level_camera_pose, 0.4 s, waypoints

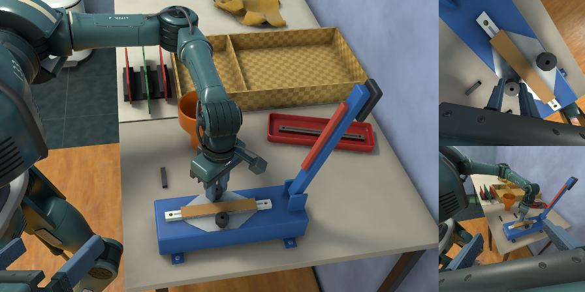R -181 488 273, 32 39 87, 91 -37 -17, 110. L 25 754 567, 0 100 0, -69 0 -73, 25. Base. Camera 847, 3 74 68, 100 -4 0
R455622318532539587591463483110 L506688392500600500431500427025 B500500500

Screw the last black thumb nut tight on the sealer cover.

L506688392501600500400501507017
